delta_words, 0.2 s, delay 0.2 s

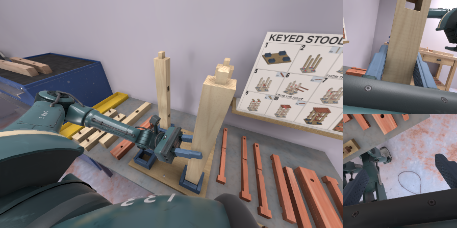R 462 281 -112, -1 100 0, 78 0 -63, 110. L 79 278 181, 85 -35 -39, -42 0 -91, 39. Base. Head 25 41. Camera 535, 0 65 76, 100 0 0

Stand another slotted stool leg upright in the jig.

R right 0 L down 29 tipaway 0 close 10 B500500500 E500500
